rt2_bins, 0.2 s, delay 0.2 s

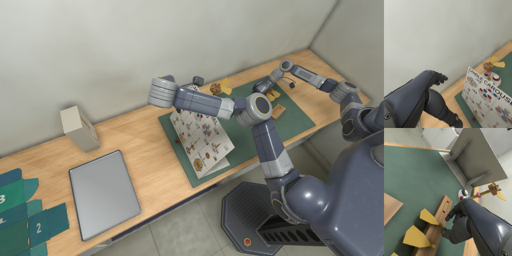R 553 -283 74, 18 0 -98, 0 100 0, 8, tips 15 30 124, 16 63 126, 7 43 74, -10 40 66, -22 39 60. L 601 289 418, 2 -23 -97, -93 35 -10, 96, tips 15 12 123, 21 -106 124, 4 -106 125, -13 -107 122, -28 -104 102. Base. Camera 198 537 981, 39 -33 -86, -60 -80 4

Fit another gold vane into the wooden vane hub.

0 128 128 125 129 128 128 234 128 128 128 128 128 128 128 128 128 128 128 128 128 128 128 128 128 128 128 128 128 0 128 128 128 128 128 128 128 128 128 128 128 128 128 128 128 128 128 128
